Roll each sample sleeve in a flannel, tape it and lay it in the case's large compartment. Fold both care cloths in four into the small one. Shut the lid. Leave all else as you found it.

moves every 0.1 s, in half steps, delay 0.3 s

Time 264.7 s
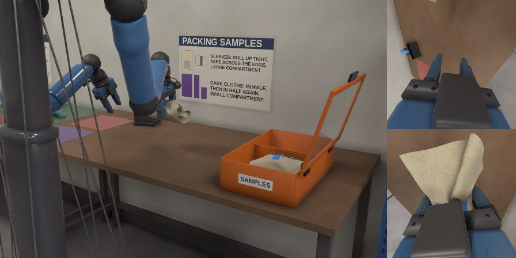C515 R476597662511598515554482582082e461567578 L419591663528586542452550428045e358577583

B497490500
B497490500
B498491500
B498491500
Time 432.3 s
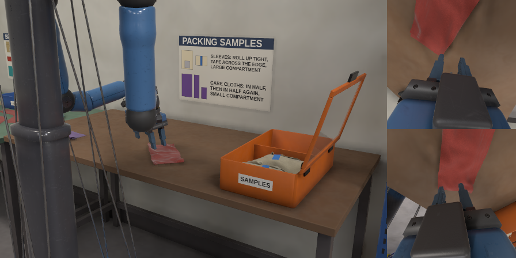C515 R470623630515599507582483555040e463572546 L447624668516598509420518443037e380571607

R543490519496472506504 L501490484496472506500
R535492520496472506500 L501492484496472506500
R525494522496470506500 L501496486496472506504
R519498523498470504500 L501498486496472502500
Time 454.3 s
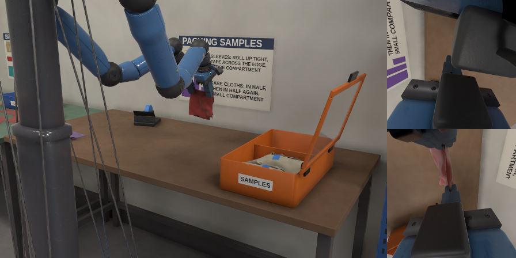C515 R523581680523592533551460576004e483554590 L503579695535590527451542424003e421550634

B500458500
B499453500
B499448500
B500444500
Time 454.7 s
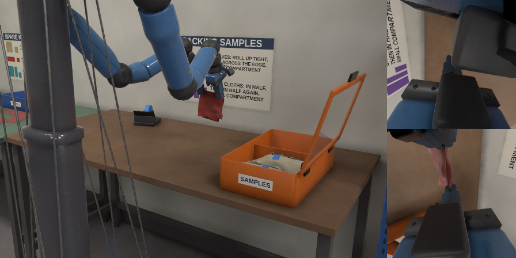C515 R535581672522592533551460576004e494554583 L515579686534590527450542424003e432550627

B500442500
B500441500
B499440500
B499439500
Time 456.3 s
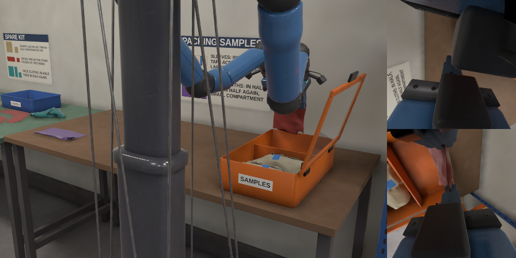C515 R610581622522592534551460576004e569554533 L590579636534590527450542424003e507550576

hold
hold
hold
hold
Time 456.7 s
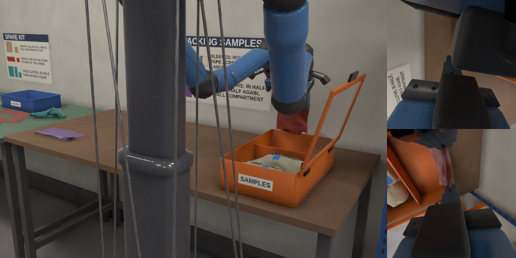C515 R612581621522592534551460576004e572554531 L592579635534590527450542424003e510550574

hold
hold
hold
hold
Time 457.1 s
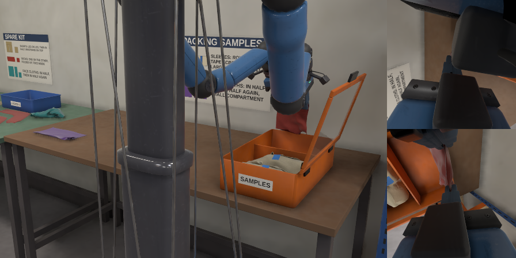C515 R612581621522592534551460576004e572554531 L592579635534590527450542424003e510550574

R509506511502500498500 L509506513502500498500
R523514521504500496500 L523514521506500496500
R525520522506500496500 L525518522506500496500
R521522519506500496500 L519522519506500496500
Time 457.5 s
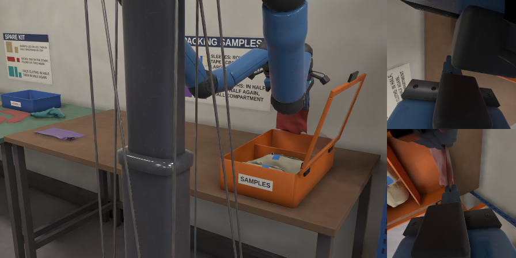C515 R612581621522591534551459576004e572554531 L592580636534590527451542424003e510550574

R513528513506500496500 L511528513
R506532506504500496500 L503532508504500498500
R502538504 L502536506504500498500
R502542504502500498500 L502542504504500498500
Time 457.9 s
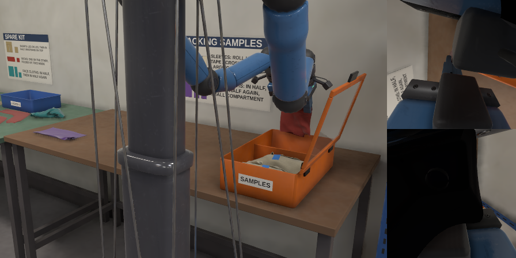C515 R617586626524590537550456574004e573553532 L597584640537588531452546426003e512548576

R504542502504500498500 L502544504
R504540502504500498500 L502542504502500498500
R502538502502500498500 L502534504502500498500
R502532502 L502530502502500498500
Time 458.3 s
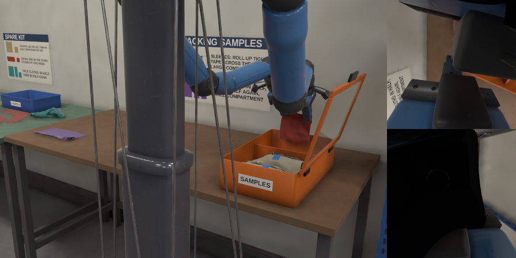C515 R617595627526588539549453573004e573554531 L597593642537587533452548427003e511549575

R502528500502500498500 L500528502
R502526500 L500528502502500498500
R502526500 L502526502
R502522502 L500522502502500500500
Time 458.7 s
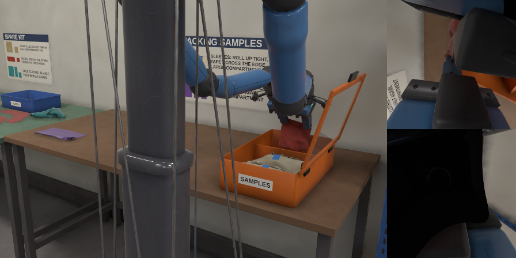C515 R618603628527588540549452573004e573554530 L598601642539586534453550427003e511549575

R502512500 L500510502
R500504500502500498500
R500500498
hold
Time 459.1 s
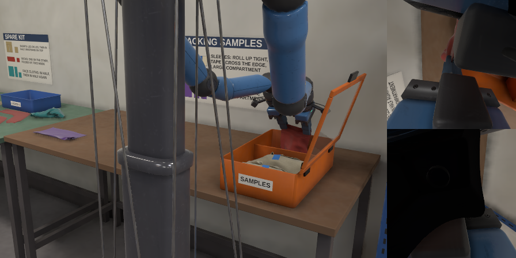C515 R618609628527587541549451572004e573554530 L598607643539585534453551428003e511549575

L500500500
hold
hold
hold
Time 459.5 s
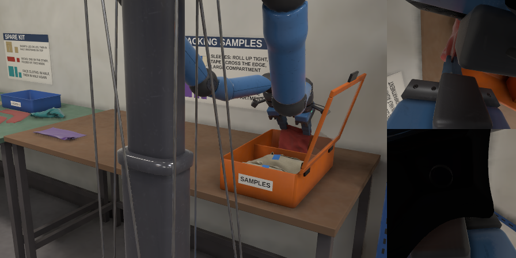C515 R618609628527587542548450572004e573555529 L598607643539585534453551428003e511549575

hold
hold
hold
hold
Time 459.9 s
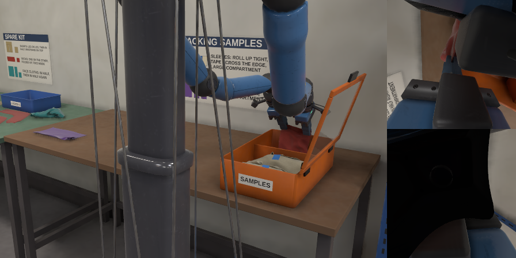C515 R618609628527587542548450572004e573555529 L598607643539585534453551428003e511549575

hold
hold
hold
hold
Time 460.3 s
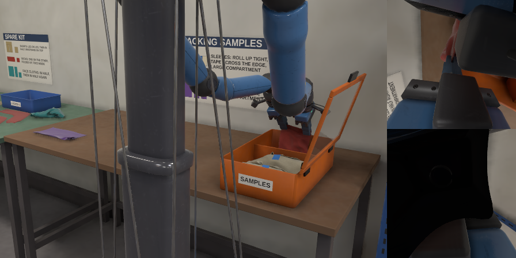C515 R618609628527587542548450572004e573555529 L598607643539585534453551428003e511549575

hold
hold
hold
hold
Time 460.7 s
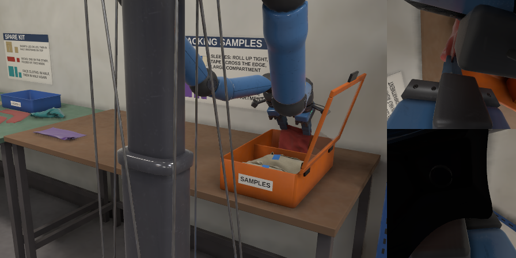C515 R618609628527587542548450572004e573555529 L598607643539585534453551428003e511549575

hold
hold
hold
hold
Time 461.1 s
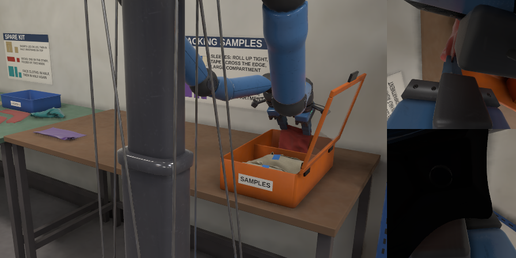C515 R618609628527587542548450572004e573555529 L598607643539585534453551428003e511549575

R495506492498502500500 L493504492
R487512481 L487512483
R485512477498500502500 L485514479498500502500
R485512477 L485512479
R487512479498500502500 L487512479498500502500
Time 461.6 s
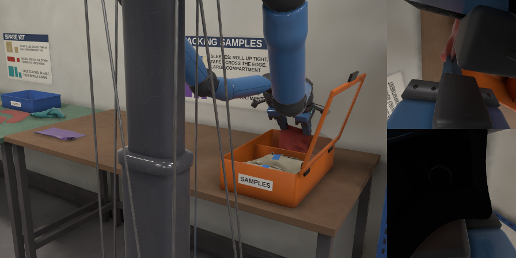C515 R618609628527587541549451572004e572555529 L598607642539585534453551428003e511550575

R487514479496500502500 L487514479496500504500
R487512481494500504500 L487512481494500504500
R487512481494500504500 L487512481494500504500
R487512481496500504500 L487512483496500504500
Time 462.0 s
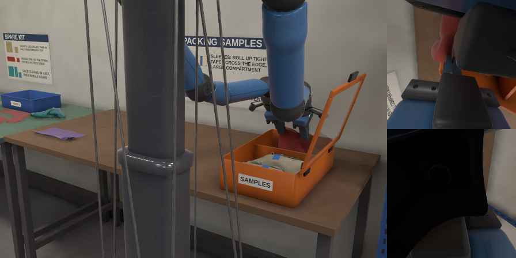C515 R614612623526588540549452573004e570558525 L595611637538586533452549427003e508553572

R489510483496500502500 L489512483496500504500
R493506490496500502500 L495506490
hold
R500500500500500500500
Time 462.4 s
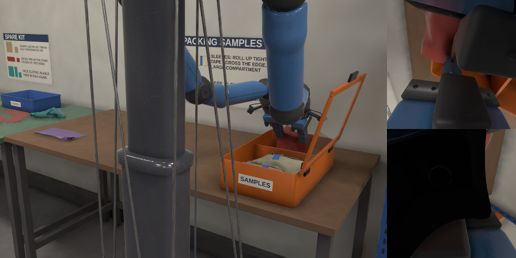C515 R612615619524590536551457575004e569560523 L592613633536589529451544425003e506555570

hold
L498500500
hold
R498498500
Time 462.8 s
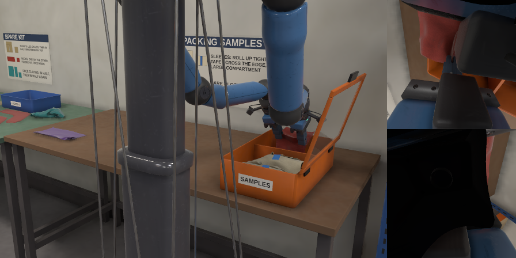C515 R611616617523591535551458575004e569560522 L591614632535589528451543424003e506555570

hold
R498498500
hold
hold
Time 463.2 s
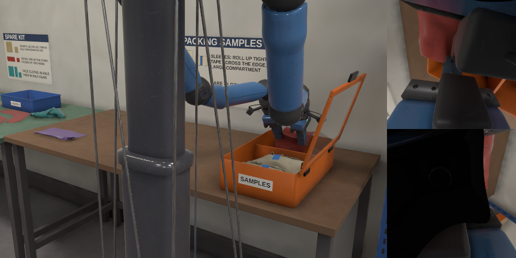C515 R611616617523591535551458575004e569560522 L591614632535589528451543424003e506555570

R495510492496500504500 L495510492496500504500
R489520483490500507500 L491522483490500505500
R487524481490500507500 L489524481488500507500
R489522483490500507500 L489522483490500507500
R489522481488500507500 L489522483490500507500
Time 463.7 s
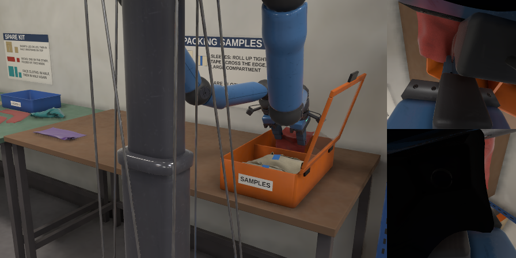C515 R610617617522592534551460576004e569560522 L591615632534590527450542424003e506555570

R489520483488500507500 L489522483490500507500
R489520483490500507500 L489522485490500507500
R489520485490500507500 L489520485490500507500
R489520485490500507500 L491520485490500507500
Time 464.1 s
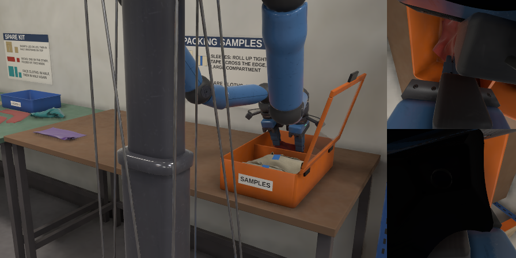C515 R607622613517595525553469579004e569559523 L588621628529594519448532420003e507554571

R489518485490500507500 L491520485490500505500
R491518485492500507500 L491518485490502505500
R491518485492500505500 L491518485490502507500
R491516485490500505500 L493518488490500507500
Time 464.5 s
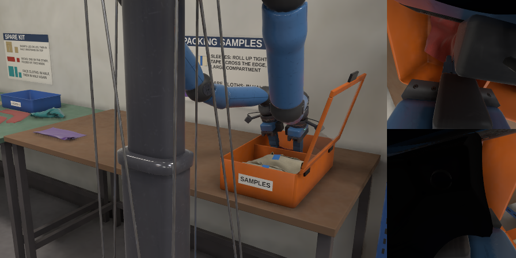C515 R605627609512598518555479581004e570558525 L586626624524596511447523418003e509552572

R491516487490500507500 L493518488490500505500
R491516487490500507500 L491518487490500505500
R493514488492500505500 L493514490492500505500
R497508492494500504500 L494508494496500504500
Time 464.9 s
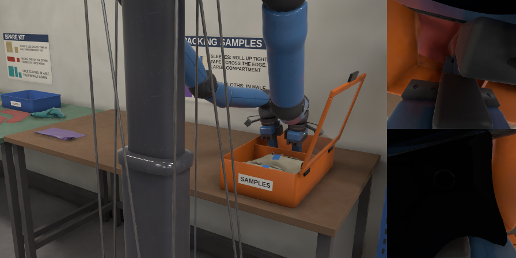C515 R603631606507599510555487582004e571557527 L584630621519598503446513417003e511550574

L498502498498500502500
hold
hold
hold
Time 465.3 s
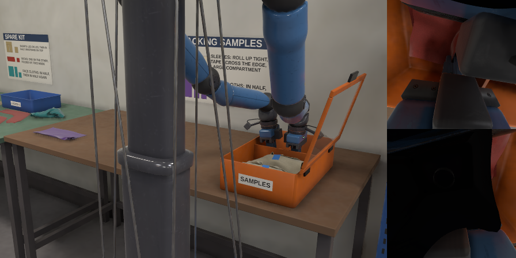C515 R602634604503600504556495583004e572555529 L583633619516599498445507417003e513547576

hold
L498498498
hold
L498498500
hold
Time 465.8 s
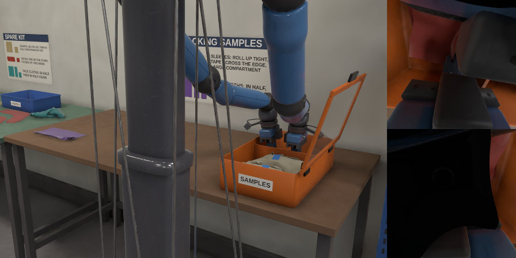C515 R602634604502600504556495583004e572555529 L583633619515599497445506416003e514547577

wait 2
R498500500500500500510 L500500500500500500510
R498502500500500500507 L500500498500500500507
L498500498
R500500498498500502512 L498500498498500502507
hold
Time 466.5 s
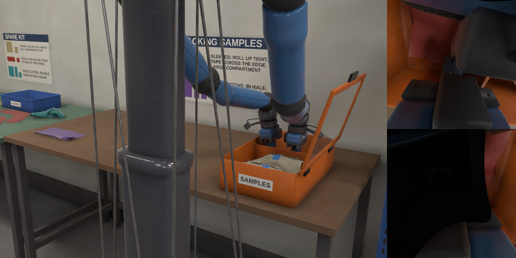C515 R601634604502600504556495583004e572555529 L582633619515599497445506416003e513547576

R498500498 L500500498
R496500496498500502500 L496500496498500502500
R494498494498500502506 L495500492
R495498492498500502500 L493498490498500502500
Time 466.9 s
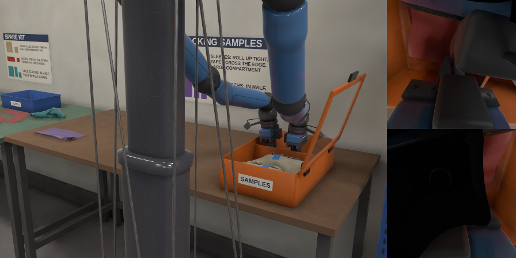C515 R601634604502600503556496583011e572554530 L582633619515599496445505416016e514547577

R493500488496500502500 L493500490496500502500
R493498490 L495500492
R494498494498500502500 L496498494498500502500
R496492496 L496490496
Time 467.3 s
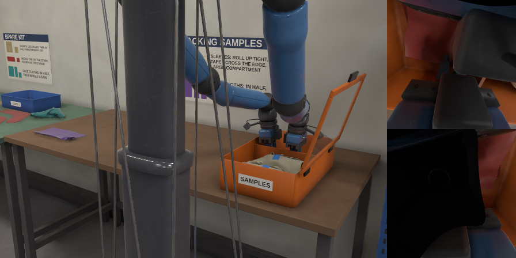C515 R600634602500600502556498583017e572555529 L581633617513599495445503416016e513548576

R500482498 L498482498
R500470500 L498472498
R500460500500500500505 L502460500500500500505
R502452502502500498500 L502452502502500498500
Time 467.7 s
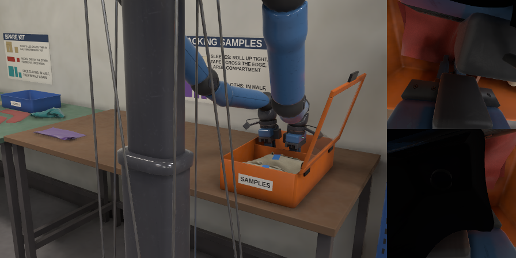C515 R599633601499600500556501583017e572556529 L580632616512599493445501416016e512549575

R504444506504500496509 L504444506504500496509
R507434512506500496500 L507434510506500496500
R509428515506500496508 L509428515506500496506
R511430515506500496500 L509428515506500496500
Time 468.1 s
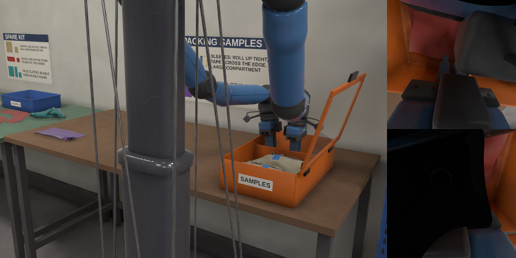C515 R600625601500600501556499583017e571557527 L581624616513599494445502416016e509551573

R509434517506500494505 L507432514506500496505
R503442516506500494500 L503442514506500496500
R495448518506500496505 L495448518506500494505
R489454521506500496500 L487454521508500495500
